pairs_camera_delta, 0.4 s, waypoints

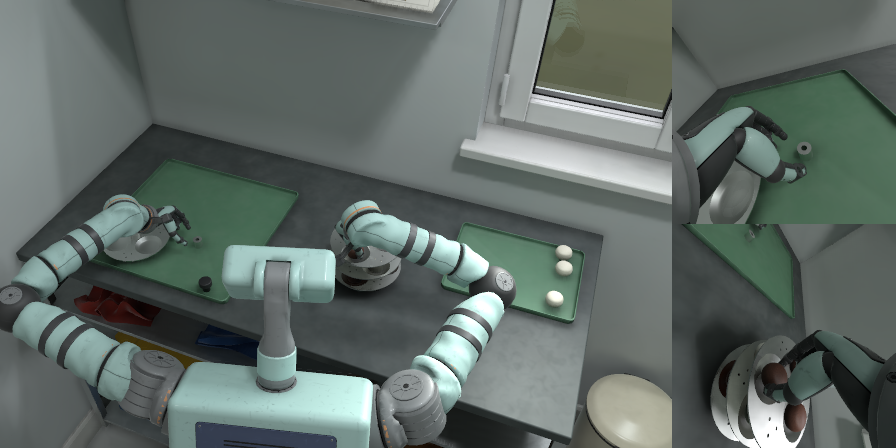R 40 54 1462, 26 59 76, -51 -59 63, 17, tips 13 17 104, 13 57 105, 6 37 55. L -362 23 1591, 48 64 61, 1 68 -73, 27, tips 13 -12 104, 12 -67 106, 5 -36 62. Base. Camera 1155, 0 -73 -68

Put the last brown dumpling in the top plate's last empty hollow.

R: position x=+1 y=-3 z=-3 rotation rx=+0.1 ry=+0.2 rz=+0.3 grip=+4 thumb thumb_x=+0 thumb_y=-3 thumb_z=+0 index index_x=+0 index_y=+3 index_z=+0 middle middle_x=+0 middle_y=-1 middle_z=+0 | L: position x=+20 y=+12 z=+27 grip=-12 thumb thumb_x=+0 thumb_y=-8 thumb_z=+0 index index_x=+0 index_y=+10 index_z=+0 middle middle_x=+0 middle_y=+0 middle_z=+0 | base forward=+0 left=-1 turn_left=+0.0
